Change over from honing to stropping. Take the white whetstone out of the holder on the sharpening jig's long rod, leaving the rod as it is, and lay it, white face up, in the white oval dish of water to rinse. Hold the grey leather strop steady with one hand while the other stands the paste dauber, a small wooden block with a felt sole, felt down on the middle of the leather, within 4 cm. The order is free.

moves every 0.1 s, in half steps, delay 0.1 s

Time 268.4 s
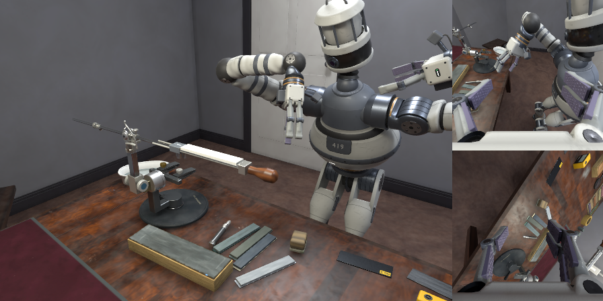C522 R545587473488583446511447416073e501547547 L602544461432539561563489577120e693561445

R503554442498472532500
R504552445498472532500
R505550446498472532500
R504548447498474532500
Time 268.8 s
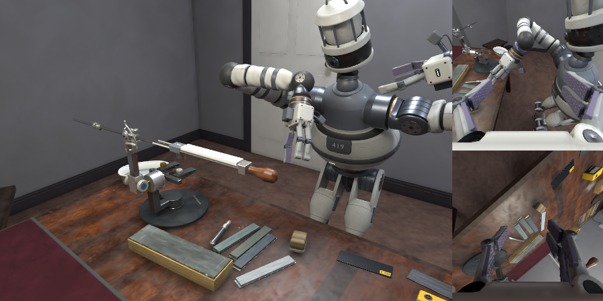C522 R546597462481579442538451421073e504550537 L602544461432539561563489577120e693561445

R505546450498474532500
R505544453498472532500
R507542454499472533500
R506540456499472533500
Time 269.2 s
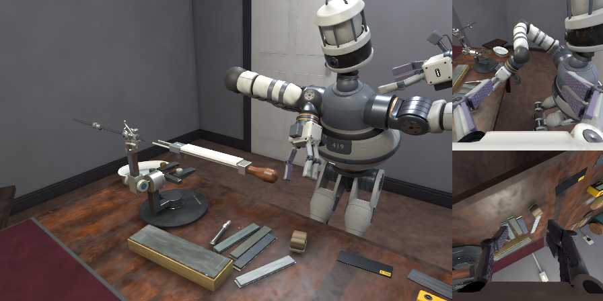C522 R548606452475574438561462431073e509552528 L602544461432539562563489577120e693561445

R505538457500472532500
R502538458500472532500
R500538457500472532500
R497540457499472533500
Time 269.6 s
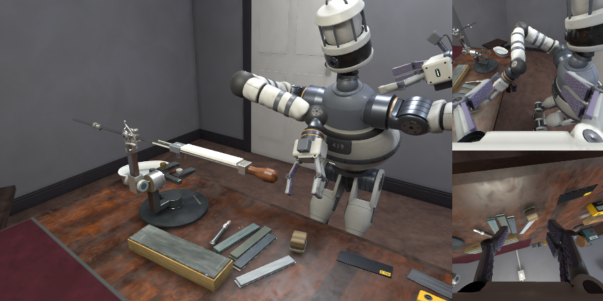C522 R549614444472569433580478444073e514554522 L602544461432539562563489577120e693561445

R495538458498472532500
R491534460499474531500
R491526467499478526500
R491518477501484520500
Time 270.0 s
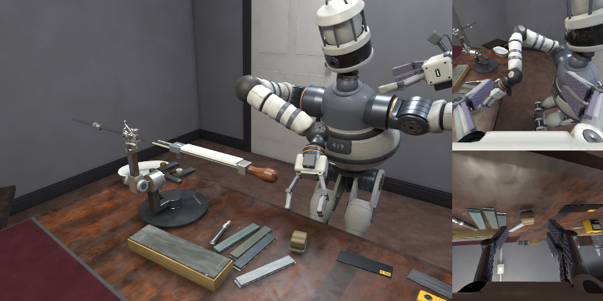C522 R548621436471563428591495460073e517557517 L602544461432539562563489577120e693561445

R492508487
R493502496499496504500
R498500499
R500500500500500500500
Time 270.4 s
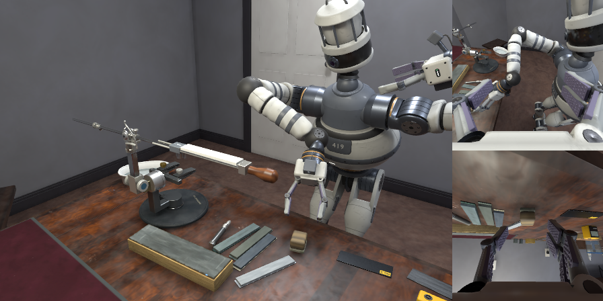C522 R547622435471562427593500464073e518558517 L602544461432539562563489577120e693561445

R500500500
hold
hold
R492510480495500504500
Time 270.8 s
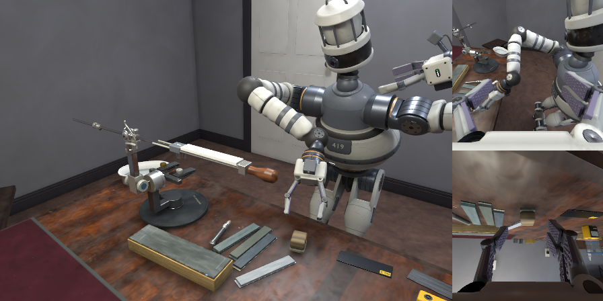C522 R547622435471562427593500463073e518557517 L602544461432539562563489577120e693561445

R485518461489502505500
R480528451e508540481
R481530453494500501500
R485528461
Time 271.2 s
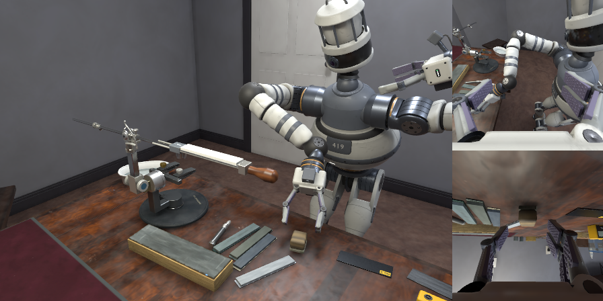C522 R544627426469558424593500463073e520564513 L602544461432539562563489577120e693561445

R488524471
R492514483
hold
hold
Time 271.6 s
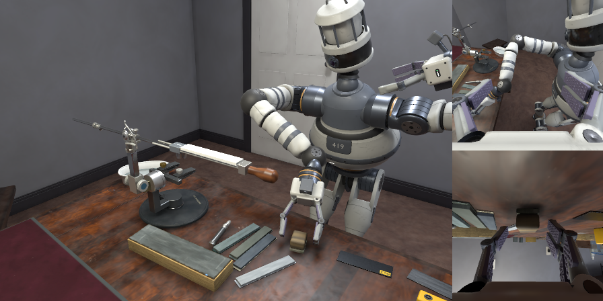C522 R543630422470557424593500463073e521567512 L602544461432539562563489577120e693561445

hold
R500500500500500500460
R500500500500500500460
R500500500500500500460
hold
R500500500500500500462
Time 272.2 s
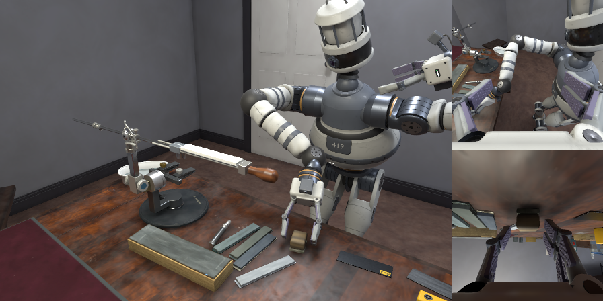C522 R543630422470557424593500463038e521567512 L602544461432539562563489577120e693561445

hold
hold
hold
hold
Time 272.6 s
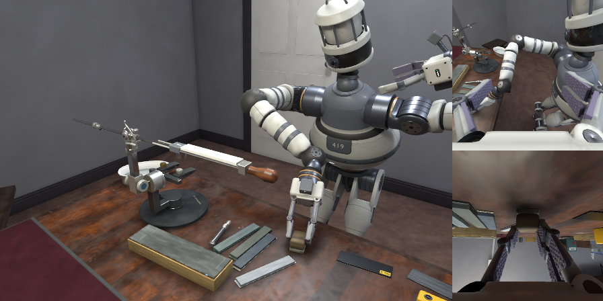C522 R543630422470557424593500463035e521567512 L602544461432539562563489577120e693561445

hold
R489496498501502498500 L492506494500500500460
R471490497504502498500 L476518486498498499460
R441482494506504499500 L453536473499498497460e475500480
R411478493507504497500 L432550461501496496460e460502470
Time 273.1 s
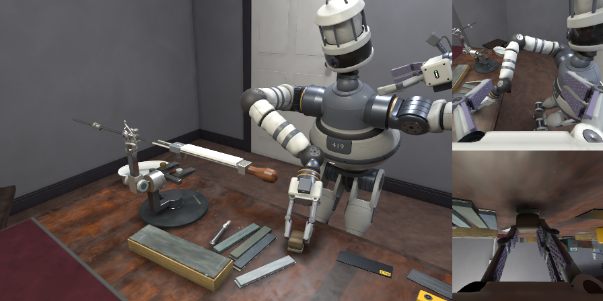C522 R539629422469559425593500462035e519565514 L599546459431540561562489577111e691560443

R394472489507504497500 L419560452501494496460e452500468
R389466486506504499500 L414562452501492496461e448494470
R391460482503506499500 L413562451501490496500e449494473
R395460480 L413562451501486496500
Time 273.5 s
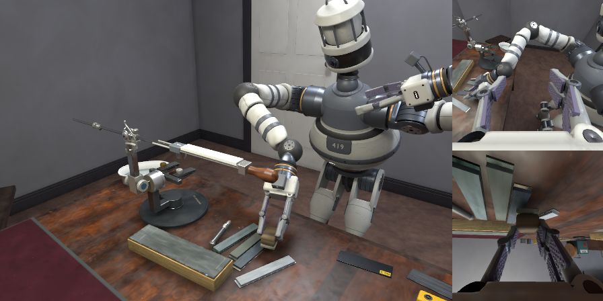C522 R519623419468562428591500460035e514561519 L584557451431542559560486579065e680560437

R395456477500506500500 L411562450498482496500
R394458479 L411564450498480496500
R395466480499506502500 L414562449498476496500
R390478484498506503500 L412562448501470496500
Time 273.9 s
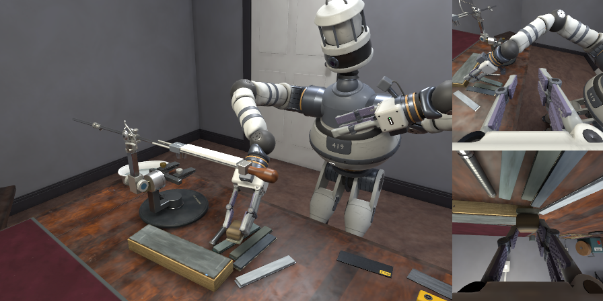C522 R498615415466563430590500457035e512561520 L566570441427544552551484585040e669559433

R388494487496508502500 L412562448501464496500
R386512493495508504500 L412562448499460497500
R400522495492506504500 L413564451499458497500
R423524496492506504500 L414564452499456497500
